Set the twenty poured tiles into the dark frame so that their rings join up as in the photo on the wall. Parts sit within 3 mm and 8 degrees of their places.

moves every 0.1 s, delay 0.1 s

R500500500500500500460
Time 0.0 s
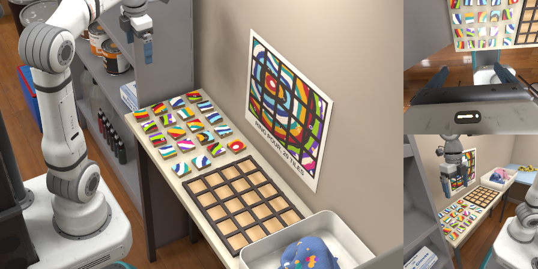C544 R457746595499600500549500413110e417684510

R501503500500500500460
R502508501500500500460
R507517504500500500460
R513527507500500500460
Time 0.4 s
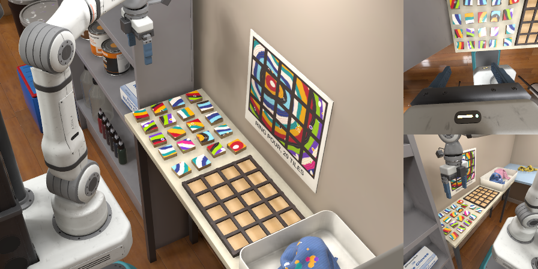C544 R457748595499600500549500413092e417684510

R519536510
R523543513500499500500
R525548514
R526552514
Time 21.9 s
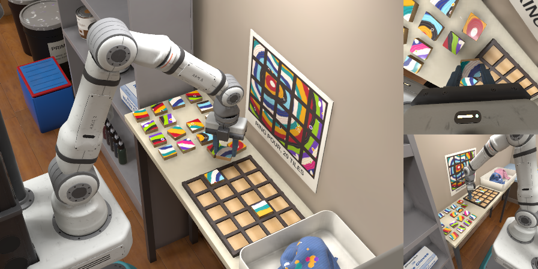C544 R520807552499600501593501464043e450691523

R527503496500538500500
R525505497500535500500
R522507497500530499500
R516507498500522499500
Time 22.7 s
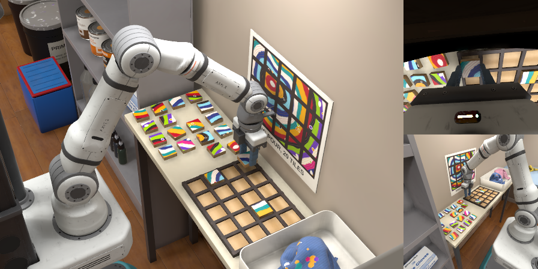C544 R535811549500600501547501412043e463697524

hold
R500505500500499500500
R500510500500499499500
R500512501
R499510501
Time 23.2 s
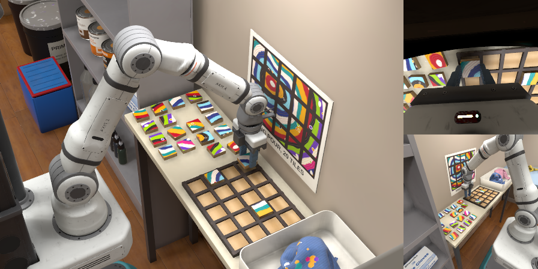C544 R535813549500600501547501412043e464697525

R500508500
R500505500
hold
hold
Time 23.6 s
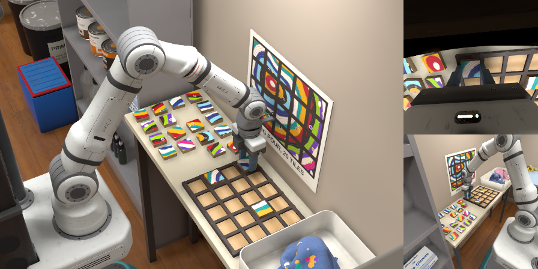C544 R535817550501600501548501412043e466698525

R500500500
hold
R500500500500500500513
hold
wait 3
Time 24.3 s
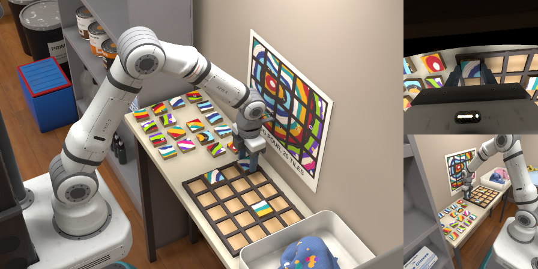C544 R535817550501600501547500412054e466698525

hold
R500499499
R500494499
R499488500
R497485503
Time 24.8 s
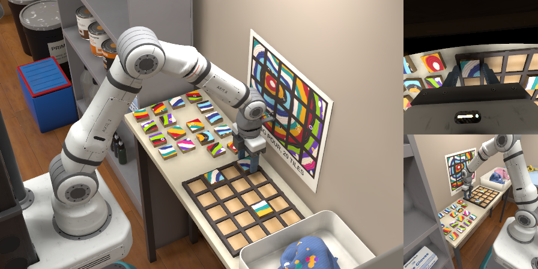C544 R535816549501600501548500412056e465698525

R493484508
R484485516500501500500
R475487525
R468491532500502500500
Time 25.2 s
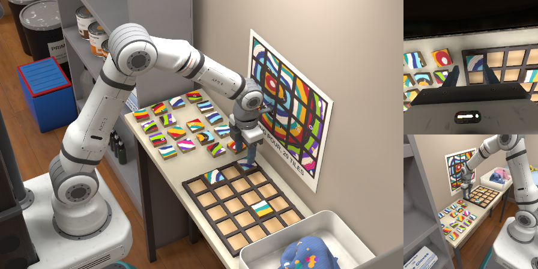C544 R530809555501600501547500412056e458694526

R463496536500503501500
R462501538
R463504538500502501500
R467508534
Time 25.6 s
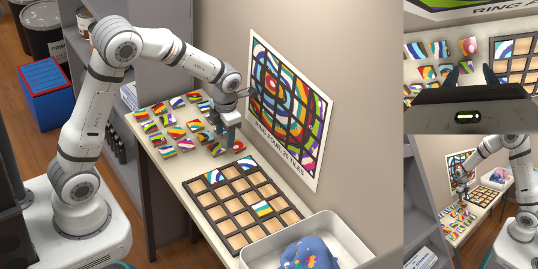C544 R517807568500600500544500410056e452693529

R472510528501502500500
R482509517
R491506509
R497503503
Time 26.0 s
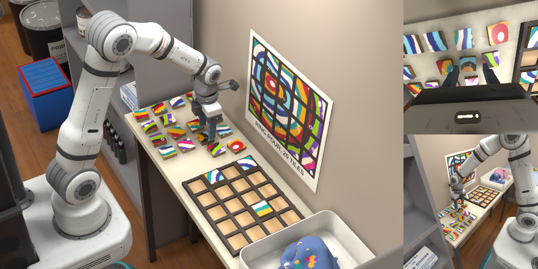C544 R505811581501600500542500409056e448693534

hold
hold
hold
R501506501
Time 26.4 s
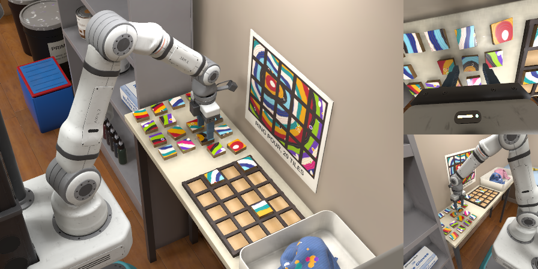C544 R504812581500600501542501409056e448693535

R501513500
R500515500
R499512500
R499508500
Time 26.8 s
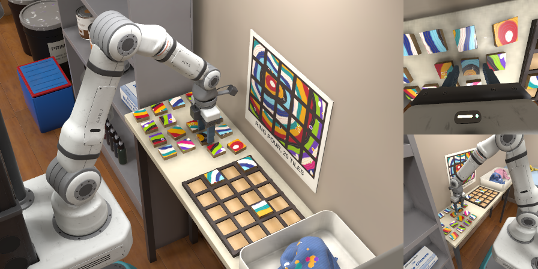C544 R504817581500600501542501409056e451694537

R500505500
R500503500
R500501500
hold
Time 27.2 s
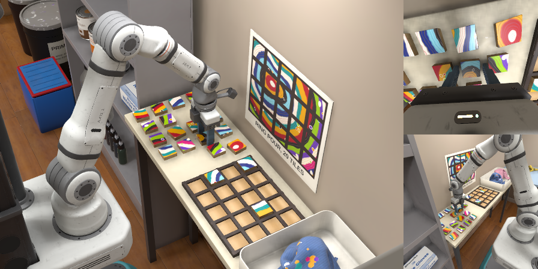C544 R504819581500600501542501409056e452695538

hold
R500500500499500500479
hold
hold
hold
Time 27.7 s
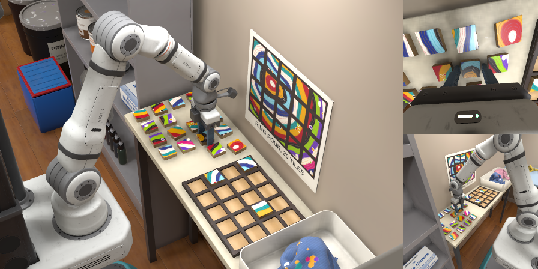C544 R504819582500600500542500409044e452695538

hold
hold
R500496499
R500489499
R501483498501502500500
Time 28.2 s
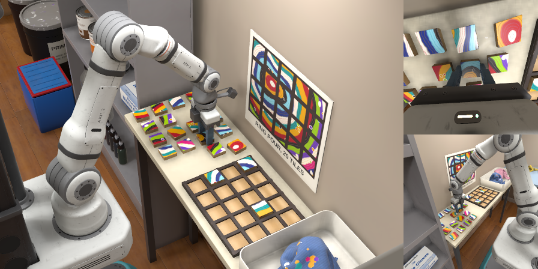C544 R504818581500600500542500409043e452695538

R503481494500504501490
R507481485500510501500
R514483474500518500500
R519487462500526500500
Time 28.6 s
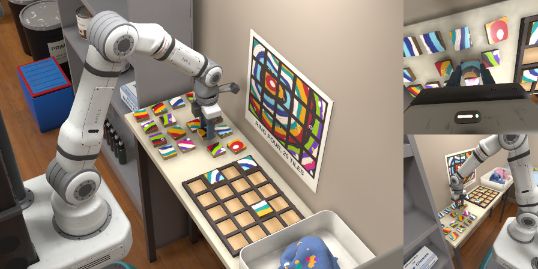C544 R507810577500600501531501405043e448692531

R523492454500532500500
R525497450499534500500
R526499449499535500500
R526500449499535500500
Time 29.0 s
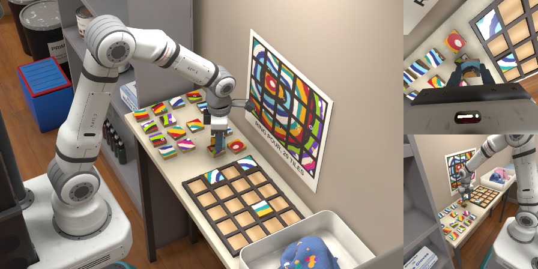C544 R515807560500600501491501400043e449691525

R526500449499535499500
R526501449499535499500
R526503449499535500500
R524506453500532500500
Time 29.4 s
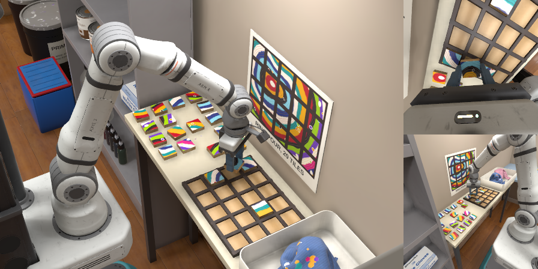C544 R527807535500600500437500423043e455692516

R521508460500528499500
R515507470499520499500
R509506483499512500500
R504504493499506500500
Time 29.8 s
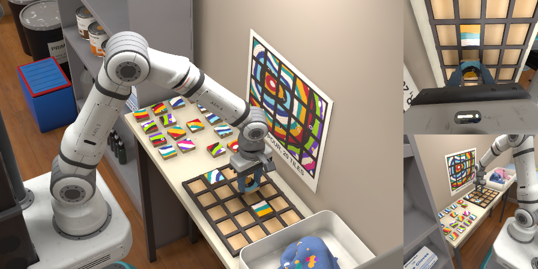C544 R535810520500600500414500449043e460694512

hold
R500500499
hold
hold
R501505500
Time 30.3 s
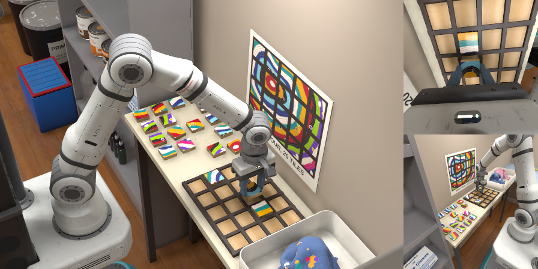C544 R536811518500600500412500453043e462695512

R501511499501499500500
R500513499
R500511500
R500507501
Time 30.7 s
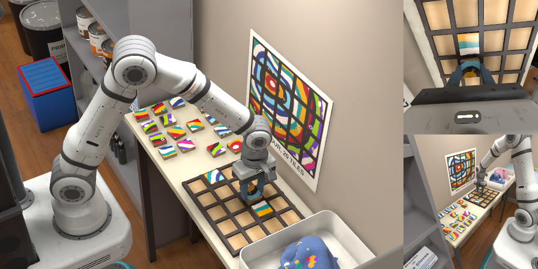C544 R536815518500600500412500452043e464696512

R500505500
R500502500
hold
hold
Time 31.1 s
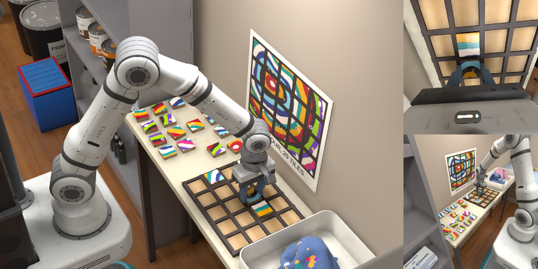C544 R536817518500600500412500452043e465696512

R500500500500500500513
hold
hold
hold
hold
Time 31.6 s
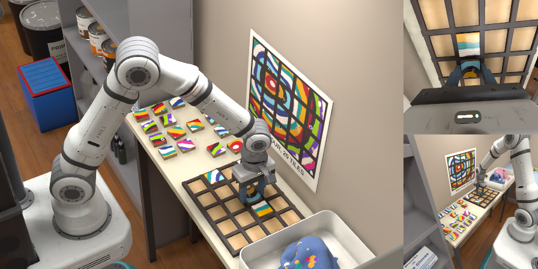C544 R536817518500600500412500452056e465697512

hold
R500497500
R500491500
R498486501
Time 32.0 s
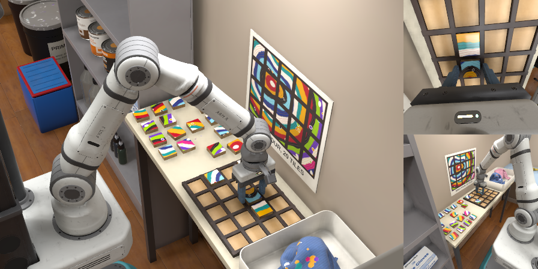C544 R536815518500600500412500452056e464696512

R494484504
R485484511
R474485520
R463489528
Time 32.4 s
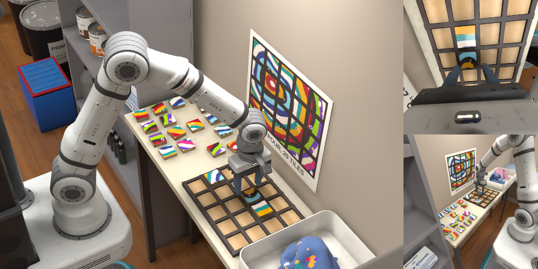C544 R532809521500600500412500452056e459693513

R455494534500501500500
R452498537
R450499538
R450500538
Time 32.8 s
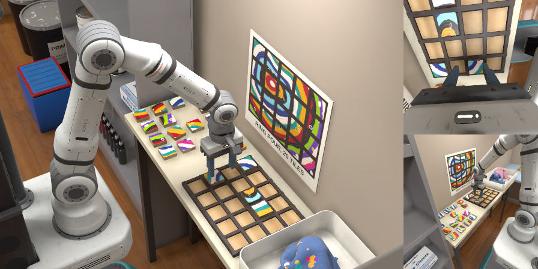C544 R512807536501600500412500453056e445688516

R450500538
R450501538501501501500
R451503538
R455506535
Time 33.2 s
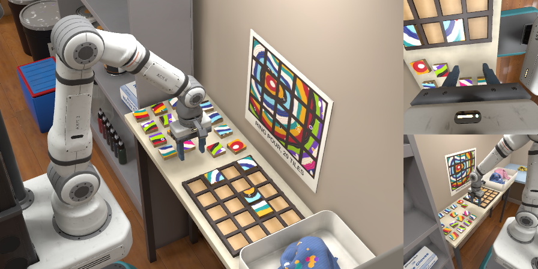C544 R491807553501600500411500454056e432685517

R460509530
R471510522
R483508513
R493505506
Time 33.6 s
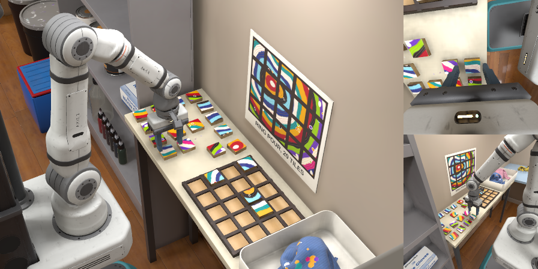C544 R476811565500600499411500454056e428685519

R498502503
hold
R500500500
hold
R500503500
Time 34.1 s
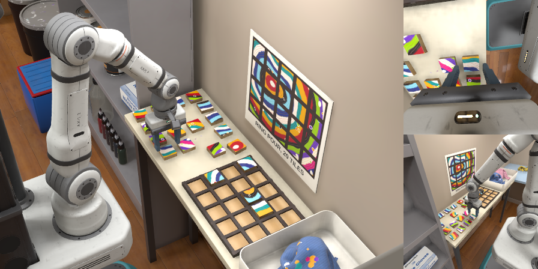C544 R475812566500600500411500454056e429685520

R500509500
R500514500499501500500
R500514500
R500510500500500500500
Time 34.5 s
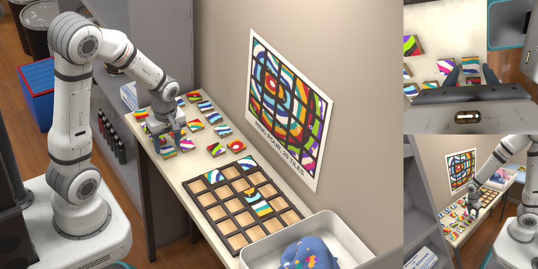C544 R475815566500600499411500455056e431686522

R500506500
R500504499
hold
hold
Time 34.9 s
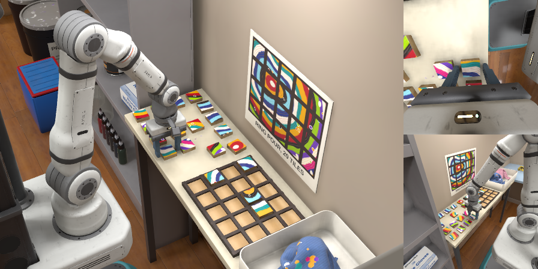C544 R475819565500600499411500455056e433687525

hold
R499500500500500500479
hold
hold
hold
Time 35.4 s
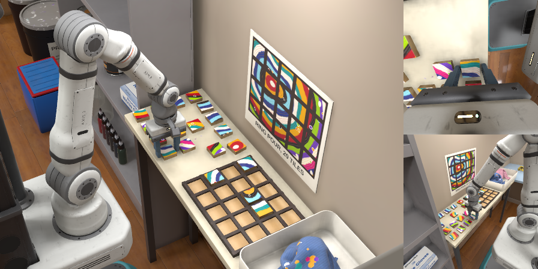C544 R475819565500600499411500455046e433687525

hold
hold
R501496500
R501489500
R502484499500499500500
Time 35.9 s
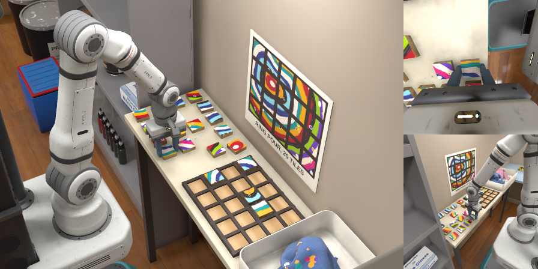C544 R475817565500600499411500455043e432686523

R505481497500496500500
R514481492500491500500
R527483486500484500500
R538488480499477500500
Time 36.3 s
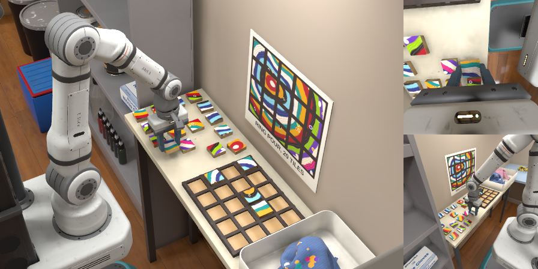C544 R478810564500600500414500449043e429685519

R546493476499472500500
R549496473499469500500
R551499472500469500500
R551500473500469499500
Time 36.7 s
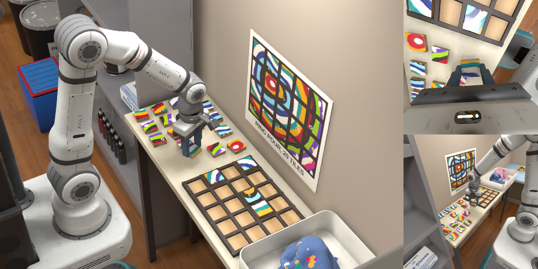C544 R499807552499600500446500416043e438687519

R551500473499468499500
R551500473499468499500
R551501473499468499500
R551502473500468499500
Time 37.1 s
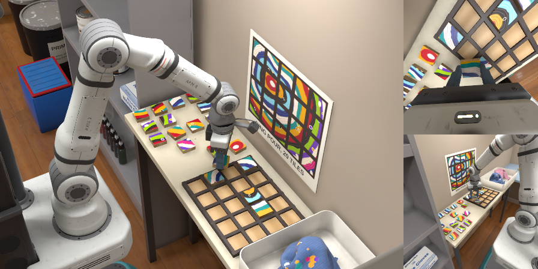C544 R518807542499600500484500401043e448690519

R551503473500469500500
R548505475499471500500
R541508478499475499500
R529508484500481499500
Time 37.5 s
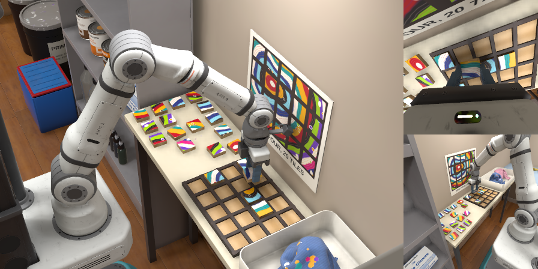C544 R540808530499600500530501404043e464696516

R517506491500489499500
R508504497500495499500
hold
hold
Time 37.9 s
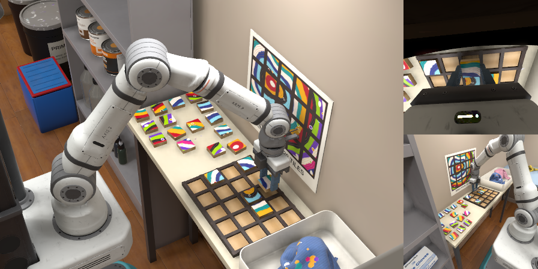C544 R548811525500600501547500412043e470700515

hold
R500505500
R500511500
R500513500
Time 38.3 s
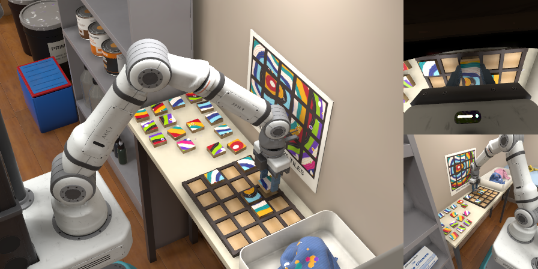C544 R548812525500600501547500412043e471700515

R500511500
R499507500
R500505500
hold
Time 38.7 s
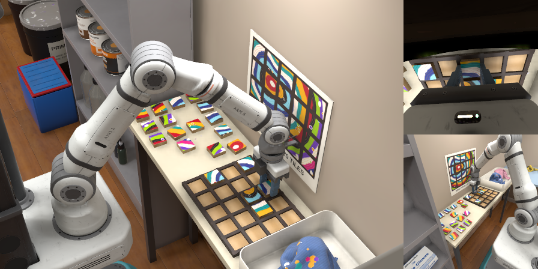C544 R548817525500600501547500412043e473702515

hold
hold
R500500500500501500513
hold
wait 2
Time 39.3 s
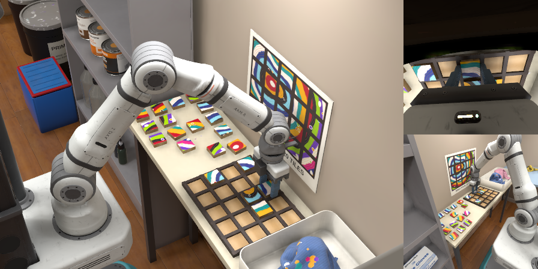C544 R548817525500600501547500411055e474702515

hold
hold
R500497500
R500491500
R498486502
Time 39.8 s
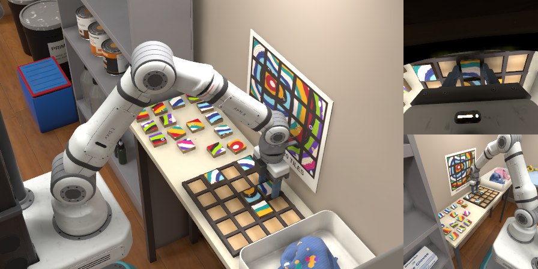C544 R548816525500600501547500411056e473702515

R497483505
R492484515501499499500
R486486527
R479489537501499498500
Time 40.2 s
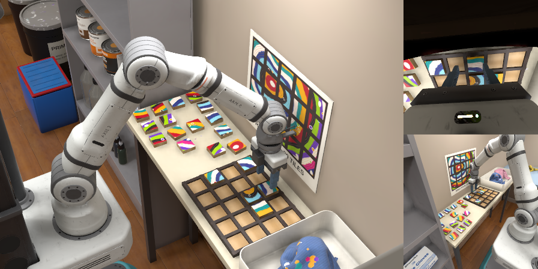C544 R546810530501600501547501412056e469699516

R475493544501499498500
R471497547501498498500
R469499548501498498500
R469500548502499498500
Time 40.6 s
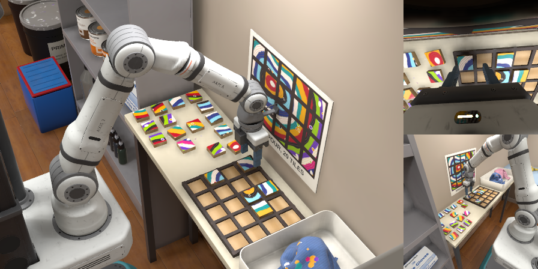C544 R533807552505600502549500413056e458694524

R470500548502499499500
R472501549502499499500
R474503551502499498500
R480506549502498498500
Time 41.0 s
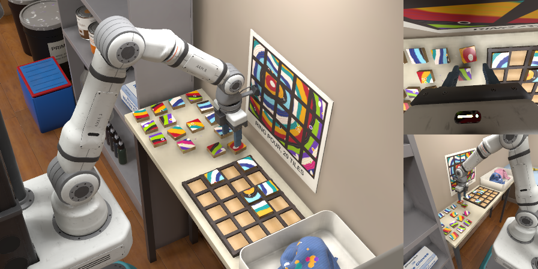C544 R523807570507600504550500414056e454693529

R488508545
R496509535
R501508522501500500500
R503504511
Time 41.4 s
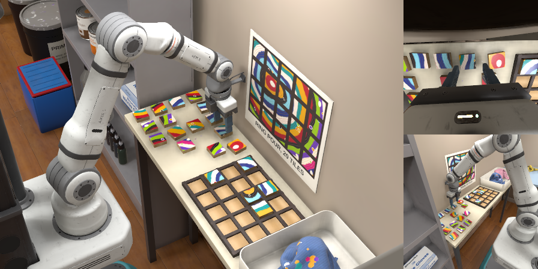C544 R518811588508600505552500414056e454696537

R502501504
hold
hold
hold
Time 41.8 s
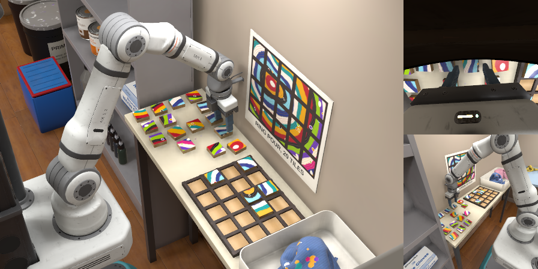C544 R519812589508599506551501414056e455697539

R500506500500499499500
R500512499
R500514499
R500512500
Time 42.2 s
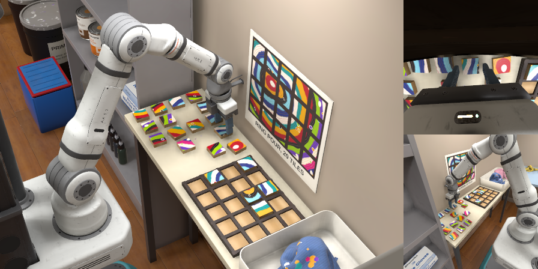C544 R519816589509599506552500415056e457698540

R500509500
R500506500
hold
hold
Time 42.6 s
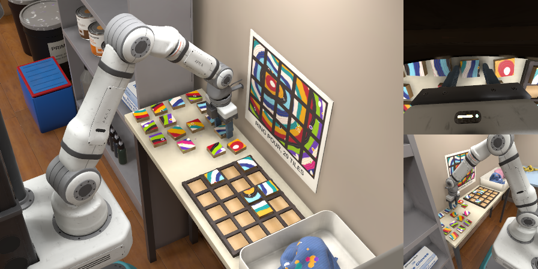C544 R519819589509599506552500415056e458699541

hold
R499500500500500500479
hold
hold
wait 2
